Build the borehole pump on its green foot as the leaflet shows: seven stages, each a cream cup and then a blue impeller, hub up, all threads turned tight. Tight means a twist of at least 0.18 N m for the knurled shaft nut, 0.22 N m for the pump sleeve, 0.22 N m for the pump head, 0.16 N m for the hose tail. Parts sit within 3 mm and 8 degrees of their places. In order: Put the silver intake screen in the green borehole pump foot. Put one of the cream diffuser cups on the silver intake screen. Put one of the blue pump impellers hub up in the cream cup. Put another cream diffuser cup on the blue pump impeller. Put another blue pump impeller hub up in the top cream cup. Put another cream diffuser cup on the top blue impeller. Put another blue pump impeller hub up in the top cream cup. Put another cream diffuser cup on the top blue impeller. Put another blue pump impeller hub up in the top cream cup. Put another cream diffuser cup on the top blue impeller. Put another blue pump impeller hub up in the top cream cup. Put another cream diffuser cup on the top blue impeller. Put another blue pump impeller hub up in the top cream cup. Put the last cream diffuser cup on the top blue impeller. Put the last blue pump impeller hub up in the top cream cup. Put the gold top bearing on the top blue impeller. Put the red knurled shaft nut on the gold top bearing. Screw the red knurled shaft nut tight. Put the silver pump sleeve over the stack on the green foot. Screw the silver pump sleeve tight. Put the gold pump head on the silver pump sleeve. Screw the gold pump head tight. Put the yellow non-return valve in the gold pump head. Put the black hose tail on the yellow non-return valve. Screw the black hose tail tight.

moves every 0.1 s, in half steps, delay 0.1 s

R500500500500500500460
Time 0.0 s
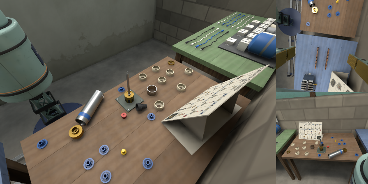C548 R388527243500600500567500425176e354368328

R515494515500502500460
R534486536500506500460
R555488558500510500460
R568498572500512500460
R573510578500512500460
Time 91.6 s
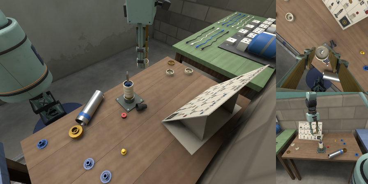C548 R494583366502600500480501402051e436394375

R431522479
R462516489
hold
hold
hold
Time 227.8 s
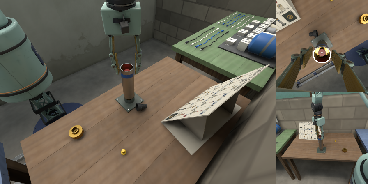C548 R482591363500600500402500482072e438397372

R500500500500422500500
R500500500500420500500
R500500500500420500500
R500500500500420500500
R500500500500420500500
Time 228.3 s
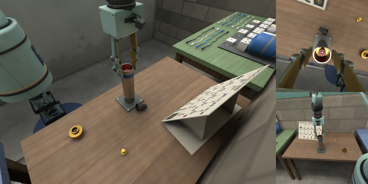C548 R482591363500600500436500423072e438397372

R500500500500420500500
R500500500500420500500
R500500500500420500500
R500500500498420501500
R500500500498420501500
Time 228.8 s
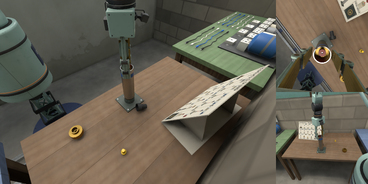C548 R482591363500600500508500400072e438397372

R500500500500420500500
R499500498500420500500
R500500500500422500500
R500500500500422500500
R500502500500420500500
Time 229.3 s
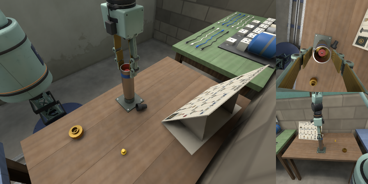C548 R482591363500600500580500440072e438397372

R500500500500420500500
R500500500500420500500
R500500500500420500500
R500500500500420500500
R500500500500420500500
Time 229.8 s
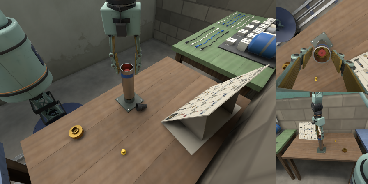C548 R482591362500600500600500506072e438397372

R500500500500420500500
R500500500500420500500
R500500500500420500500
R500500500500422500500
R500500500500432500500
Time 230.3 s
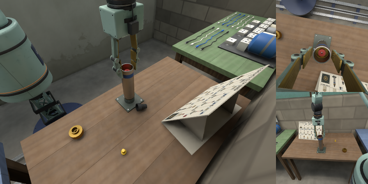C548 R482591363500600500567500574072e438397372

R500500500500462500500
R500500500500490500500
R500500500500500500500
R500500500500500500478
hold
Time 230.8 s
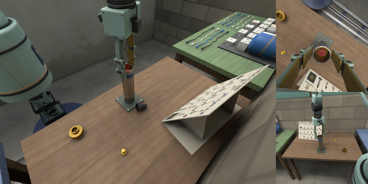C548 R482591363500600500540500592072e438397372

hold
hold
hold
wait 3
R500500500500536500500
R500500500500570500500
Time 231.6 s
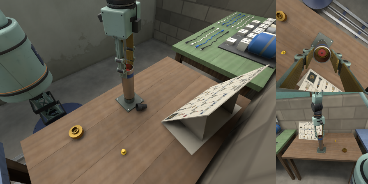C548 R482591362500600500543500590059e438397372

R500500500500580500500
R500500500500580500500
R500502500500580500500
R500502500500580500500
R500502500500580500500
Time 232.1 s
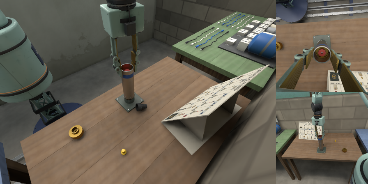C548 R482591362500600500594500535059e438398372

R500502500500580500500
R500502500500580500500
R500502500500580500500
R500502500500580500500
R500502500500580500500
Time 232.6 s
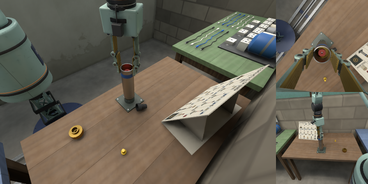C548 R482591362500600500594500466059e438398372

R500502500500580500500
R500502500500580500500
R500502500500580500500
R500502500500580500500
R500500500500580500500
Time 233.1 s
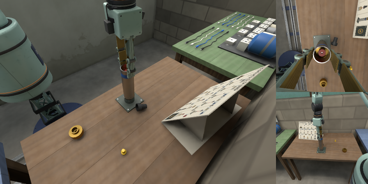C548 R482591362500600500536500407059e438398372

R500500500500580500500
R500500500500580500500
R500502500500580500500
R500502500500580500500
R500502500500580500500
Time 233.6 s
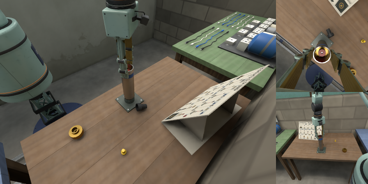C548 R482591362500600500468500405059e438397372

R500500500500580500500
R500500500500580500500
R500500500500580500500
R500500500502580499500
R500500500502580499500
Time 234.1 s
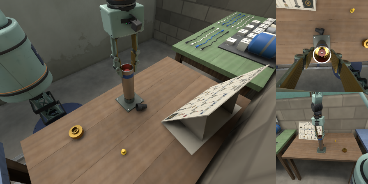C548 R482592362500600499411500455059e439398372

R500500500502580499500
R500502500500580500500
R500502500500580500500
R500502500500580500500
R500502500500580500500
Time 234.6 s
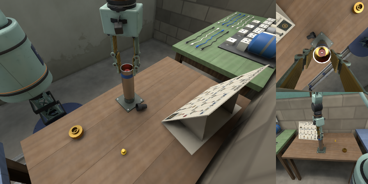C548 R482592362500600500405500530059e439398372

R500502500500580500500
R500502500500580500500
R500502500500580500500
R500502500500580500500
R500502500500580500500
